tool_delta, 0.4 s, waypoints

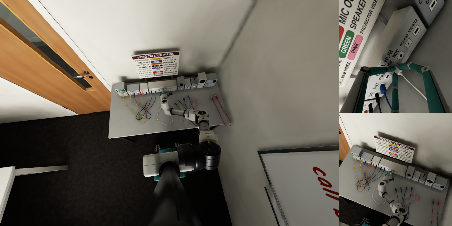R -73 1153 708, -12 55 83, 8 83 -54, 13, tips 0 -6 195, 15 7 199, -15 7 199. Base. Camera 1202, 0 93 36, 100 0 0

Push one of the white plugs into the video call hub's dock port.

R500509494516501501506t500493502i501501500m498502500 B500500500
